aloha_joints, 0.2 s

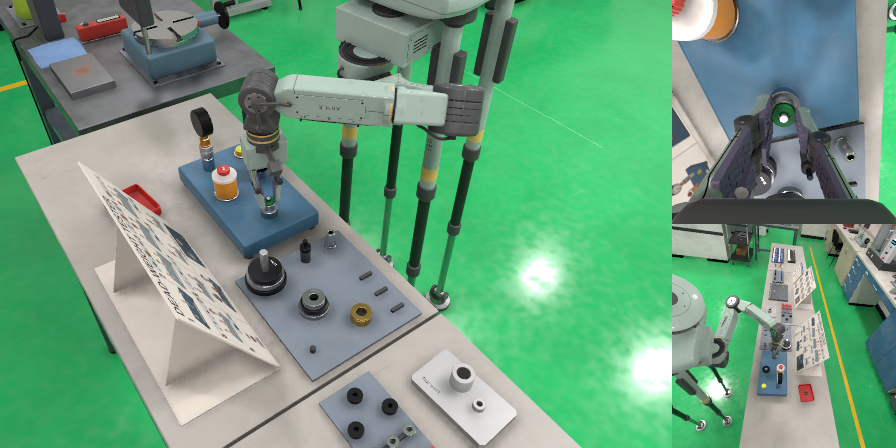R joints -74 112 73 125 62 91 -117, 584 35 98, 0 0 -100, -89 46 0, 23. Torso joints 617. Base. Camera 1191 740 908, -55 -46 -70, -66 75 2
[-1.292, 1.950, 1.265, 2.173, 1.085, 1.594, -2.043, 0.19, 0.617, 0.000, 0.000, 0.000]

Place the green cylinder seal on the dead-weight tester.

[-1.292, 1.948, 1.270, 2.176, 1.089, 1.590, -2.044, 0.13, 0.617, 0.000, 0.000, 0.000]
